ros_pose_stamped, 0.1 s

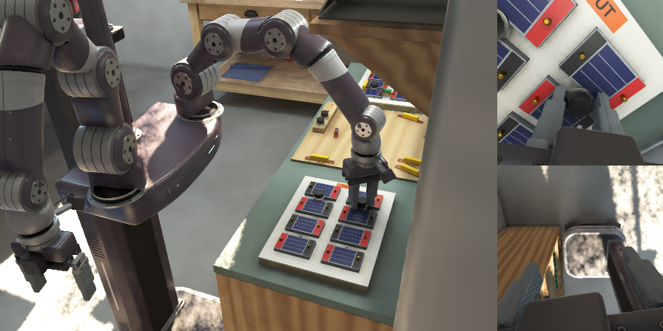R 102 -423 158, 0 1 -100, -99 -17 0, 94. L 533 129 51, 0 0 -100, 83 56 0, 34. Base. Camera 680 -792 782, -37 75 -56, 91 40 -7
right_pose: {position: {x: 0.1018, y: -0.4226, z: 0.1580}, orientation: {x: -0.765, y: 0.644, z: 0.002, w: 0.004}}
right_gripper: {position: 0.0940}
left_pose: {position: {x: 0.5328, y: 0.1294, z: 0.0512}, orientation: {x: 0.467, y: 0.884, z: 0.002, w: 0.001}}
left_gripper: {position: 0.0339}
base: {forward: 0.0000, left: 0.0000, turn_left: 0.000}

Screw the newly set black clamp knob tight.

right_pose: {position: {x: 0.1019, y: -0.4227, z: 0.1580}, orientation: {x: -0.765, y: 0.644, z: 0.002, w: 0.004}}
left_pose: {position: {x: 0.5328, y: 0.1297, z: 0.0516}, orientation: {x: 0.258, y: 0.966, z: 0.005, w: 0.003}}
base: {forward: 0.0000, left: -0.0001, turn_left: 0.000}
